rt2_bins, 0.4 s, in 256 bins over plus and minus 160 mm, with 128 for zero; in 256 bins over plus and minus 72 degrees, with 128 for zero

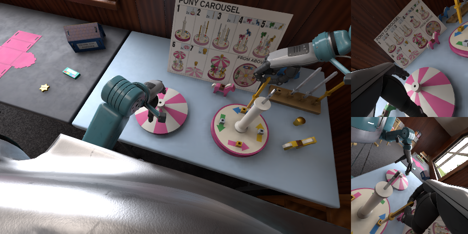R 496 -142 215, 0 7 -100, 0 100 7, 0, tips 18 35 106, 19 54 108, 5 42 63. L 374 168 122, 0 0 -100, -100 0 0, 96, tips 15 12 123, 21 -106 124, 4 -106 125. Base. Head 18 64. Camera 118 19 609, 42 13 -90, 30 -95 0

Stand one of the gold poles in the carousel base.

0 128 129 125 130 129 127 255 128 128 128 128 128 128 128 128 128 128 128 128 128 128 128 0 128 128 128 128 128 128 128 128 128 128 128 128 128 128
